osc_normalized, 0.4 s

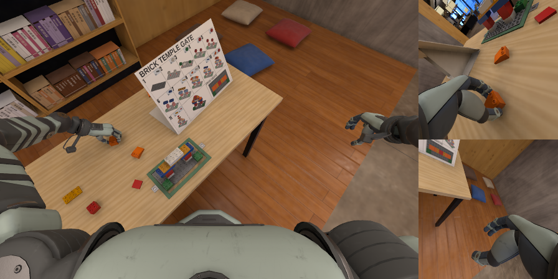R 390 -442 938, -1 0 -100, 98 -18 -1, 44, tips 13 11 104, 20 67 105, 5 68 105, -8 34 55. L 475 411 736, 0 0 -100, -36 93 0, 28, tips 12 -18 105, 20 -59 106, 6 -59 106, -8 -34 55. Base. Head 0 62. Camera 116 0 1422, 47 0 -88, 0 -100 0

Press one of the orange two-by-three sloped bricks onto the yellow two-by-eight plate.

[0.000, 0.000, 0.000, 0.000, 0.000, 0.000, -0.09, 0.000, 0.000, 0.000, 0.000, 0.000, 0.000, 0.000, 0.000, 0.000, 0.000, 0.000, 0.000, 0.000, 0.000, 0.000, 0.000, 0.000, 0.000, 0.73, 0.004, -0.082, -0.038, -0.010, 0.055, -0.017, 0.003, 0.044, -0.019, 0.000, 0.000, -0.021, 0.000, 0.000, 0.000, 0.000, 0.000]
